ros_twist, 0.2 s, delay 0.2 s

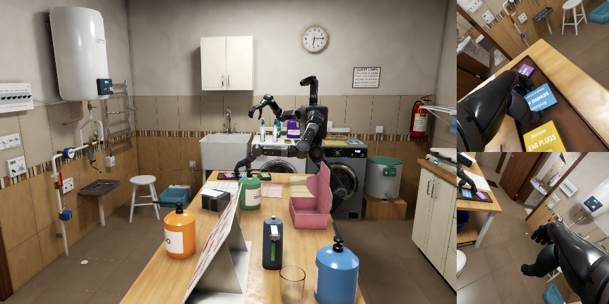R 450 -201 1212, 21 15 -97, 79 55 26, 64, tips 15 7 124, 21 87 125, 4 86 125, -12 88 121, -27 89 109. L 543 427 880, 0 -13 -99, -99 15 -2, 50, tips 16 -11 125, 21 -76 126, 4 -76 125, -12 -76 122, -27 -73 109. Base. Camera 474 2521 1537, 8 -97 -23, -100 -8 -1

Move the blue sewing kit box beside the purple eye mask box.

right_twist: {linear: {x: 0.000, y: 0.000, z: 0.000}, angular: {x: 0.00, y: 0.00, z: 0.00}}
right_gripper: {position: 0.064}
right_thumb: {thumb_x: 0.000, thumb_y: 0.000, thumb_z: 0.000}
right_index: {index_x: 0.000, index_y: 0.000, index_z: 0.000}
right_middle: {middle_x: 0.000, middle_y: 0.000, middle_z: 0.000}
right_ring: {ring_x: 0.000, ring_y: 0.000, ring_z: 0.000}
right_little: {little_x: 0.000, little_y: 0.000, little_z: 0.000}
left_twist: {linear: {x: -0.001, y: 0.001, z: 0.029}, angular: {x: 0.00, y: 0.00, z: 0.00}}
left_gripper: {position: 0.035}
left_thumb: {thumb_x: 0.000, thumb_y: 0.000, thumb_z: 0.000}
left_index: {index_x: 0.000, index_y: 0.000, index_z: 0.000}
left_middle: {middle_x: 0.000, middle_y: 0.000, middle_z: 0.000}
left_ring: {ring_x: 0.000, ring_y: 0.000, ring_z: 0.000}
left_little: {little_x: 0.000, little_y: 0.000, little_z: 0.000}
cmd_vel: {linear: {x: 0.000, y: 0.000}, angular: {z: 0.00}}
